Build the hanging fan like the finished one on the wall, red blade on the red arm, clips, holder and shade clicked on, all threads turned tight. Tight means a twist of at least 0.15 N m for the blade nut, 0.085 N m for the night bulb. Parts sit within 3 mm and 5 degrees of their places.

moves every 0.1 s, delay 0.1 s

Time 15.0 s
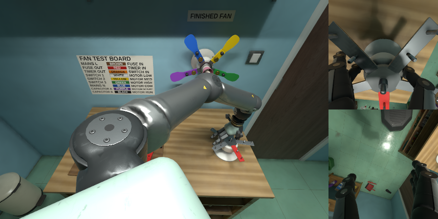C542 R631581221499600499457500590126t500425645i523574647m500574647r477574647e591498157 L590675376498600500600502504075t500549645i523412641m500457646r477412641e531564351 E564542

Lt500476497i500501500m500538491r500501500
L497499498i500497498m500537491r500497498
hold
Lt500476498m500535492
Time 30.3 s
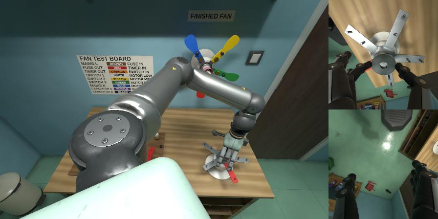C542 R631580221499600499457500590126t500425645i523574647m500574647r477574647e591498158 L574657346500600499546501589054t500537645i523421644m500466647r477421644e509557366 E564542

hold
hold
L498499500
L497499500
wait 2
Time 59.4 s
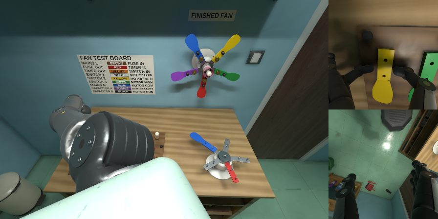C542 R632580221499600499457500590126t500425645i523574647m500574647r477574647e592498158 L385690397497600501599503485037t500528629i523398629m500474631r477398629e414586337 E564542

Lt500491500m500505500
L500500499t500504499m500502498
Lt500502498i500503503m500507496r500503503
Lt500500497i500506505m500511493r500506505
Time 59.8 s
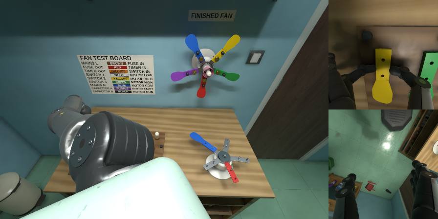C542 R632580221499600499457500590126t500425645i523574647m500574647r477574647e592498159 L385690397496600501599504485026t500522630i523398629m500478632r477398629e414587336 E564542

Li500506505m500510495r500506505
Lt500494498i500506505m500510496r500506505
L500496498i500506505m500509498r500506505
L501485498i500507505r500507505
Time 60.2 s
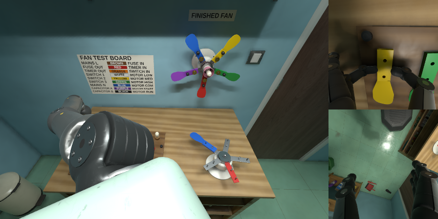C542 R632580221499600499457500590126t500425645i523574647m500574647r477574647e593498158 L385690397497600501599504485025t500525628i523403634m500482629r477403634e414587336 E564542

L505473498500502499500i500507505m500509497r500507505e487493487
L521466496500508499500i500507504r500507504e483496479
L539465495500515500500i500507504r500507504e481493476
L553473493500522500500i500507504r500507504e483483484
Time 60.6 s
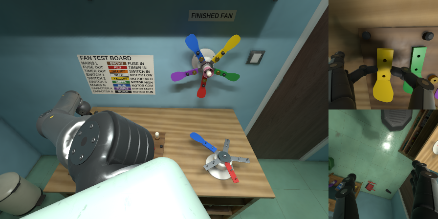C542 R632580221499600499457500590126t500425645i523574647m500574647r477574647e593498158 L389681396497600501598503480025t500524628i523411639m500481630r477411639e409585329 E564542

L563483492500527500500i500507504r500507504e486471495
L566490491500529499500e493474506
L566491491499530499500e498475511
L566490491500531499500e503481516
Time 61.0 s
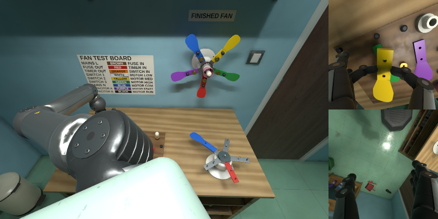C542 R632580221499600499457500590126t500425645i523574647m500574647r477574647e592498159 L414672394496600503584504445025t500524628i523418644m500482630r477418644e402575326 E564542

L566490490500532499500e507487518
L564490491500532499500e512492522
L563489493500533499500e517484530
L564489492500534500500
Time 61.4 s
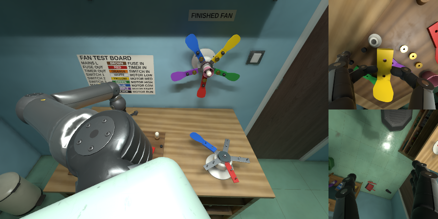C542 R632580221499600499457500590126t500425645i523574647m500574647r477574647e592498158 L443668390498600504549504413025t500524628i523420644m500482630r477420644e405569333 E564542

L564490491500534500500
L564489492500535499500
L564489492500536499500e537482538
L565489492500536500500e542482538
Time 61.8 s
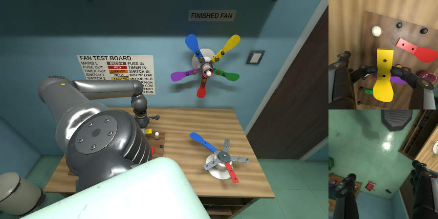C542 R632580221499600499457500590126t500425645i523574647m500574647r477574647e592498158 L471665387500600504499504400025t500524628i523420644m500482630r477420644e415562348 E564542

L564490491500536500500e548489535
L564490492500535500500
L563490492500535500500
L565490491500536499500
